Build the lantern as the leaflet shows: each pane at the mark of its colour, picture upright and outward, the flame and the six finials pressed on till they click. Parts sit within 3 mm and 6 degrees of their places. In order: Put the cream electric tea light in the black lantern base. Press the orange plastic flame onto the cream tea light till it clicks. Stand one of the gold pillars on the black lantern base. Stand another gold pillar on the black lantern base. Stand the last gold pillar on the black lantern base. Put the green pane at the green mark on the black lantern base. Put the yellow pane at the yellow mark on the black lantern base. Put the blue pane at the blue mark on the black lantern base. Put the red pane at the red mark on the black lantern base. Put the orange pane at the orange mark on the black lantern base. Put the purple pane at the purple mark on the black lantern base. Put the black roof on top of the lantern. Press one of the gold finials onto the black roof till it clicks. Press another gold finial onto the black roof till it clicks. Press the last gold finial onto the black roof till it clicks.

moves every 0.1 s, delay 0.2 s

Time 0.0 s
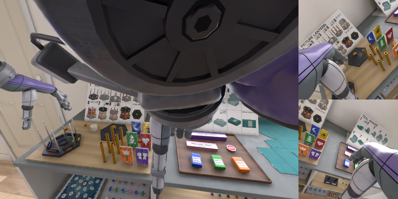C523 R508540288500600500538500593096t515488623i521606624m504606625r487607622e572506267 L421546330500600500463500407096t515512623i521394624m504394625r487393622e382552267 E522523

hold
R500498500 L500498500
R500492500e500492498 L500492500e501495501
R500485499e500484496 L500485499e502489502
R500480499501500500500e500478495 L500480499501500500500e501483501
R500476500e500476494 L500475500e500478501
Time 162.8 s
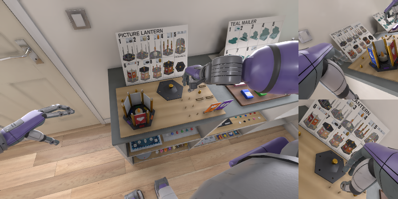C555 R546598339505600508477493597021t515529624i524565625m506565626r490540566e615528282 L421599292538588527466541415096t515512623i521394624m504394625r487393622e416590195 E479555

R554506481500500504500e509502432
R546509482500500502500e503496450
R532514487500500501500e500495472
R517523493e500502490
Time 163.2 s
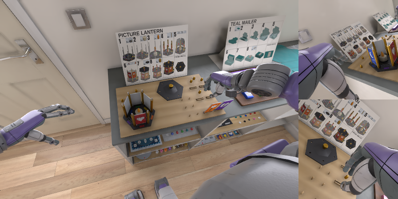C555 R569600332499600508477492597021t515529624i524565625m506565626r490540566e623531251 L422599292538588527466541415096t515512623i521394624m504394625r487393622e416590195 E479555

R507530497e499510504
R501526500e499512508
R500517500e499508506
R500507500e500504501
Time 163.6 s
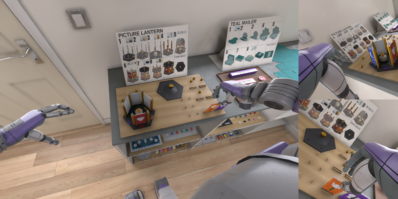C555 R579611328499600508477492597021t515529624i524565625m506565626r490540566e623532246 L422599292538588527466540415096t515512623i521394624m504394625r487393622e416590195 E479555

R500503500
hold
hold
Rt500503500i500498500m500497500
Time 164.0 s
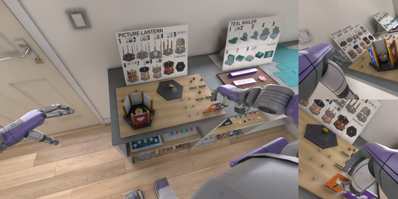C555 R579615328499600508477492597021t515529624i524565625m506565626r490540566e623534246 L422599292538588527466540415096t515512623i521394624m504394625r487393622e416590195 E479555

Rt500505500i500495500m500494500
hold
Rt500504500i500495500m500494500
Rt500504500i500495500m500494500
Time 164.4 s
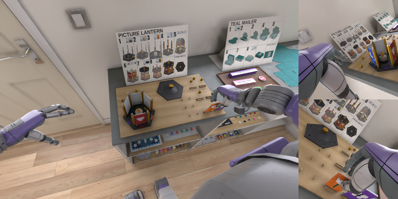C555 R578615328499600508477492597015t515532624i524562625m506561626r490540566e623534246 L422599292538588527466540415096t515512623i521394624m504394625r487393622e416590195 E479555

Rt500504500i500495500m500494500
Rt500504500i500495500m500494500
Rt500504500i500495500m500495499
Rt500501500i500498500m500498499
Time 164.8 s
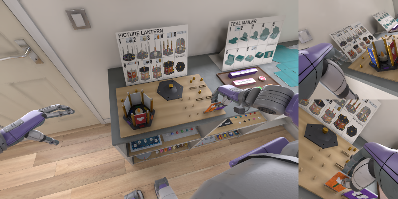C555 R578615328499600508477492597004t515536624i524556625m506554626r490540566e623534246 L422599292538588527466540415096t515512623i521394624m504394625r487393622e416590195 E479555

Rt501507497i499498498m499496497r500500499
R500500500t502513495i498496498m499494497r500500497
Rt502516494i498494497m499492496
Rr500500497
